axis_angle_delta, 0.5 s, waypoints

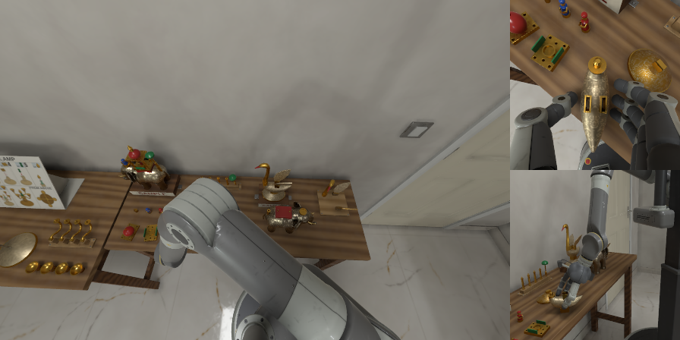R -66 632 859, 11 49 -87, 98 -22 0, 60, tips 0 -43 176, 30 41 178, 0 41 178, -30 40 178. Base. Head 43 56. Camera -8 206 1777, 41 38 -83, 68 -73 0

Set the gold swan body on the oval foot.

position: 0.1 0.4 -0.7; rotation: 0.95 0.20 0.25 0.2; gripper: 3.4; thumb: 0.0 0.9 0.0; index: 0.0 -1.1 0.0; middle: 0.0 -0.9 0.0; ring: 0.0 -0.9 0.0
base: 0.0 0.0 0.0
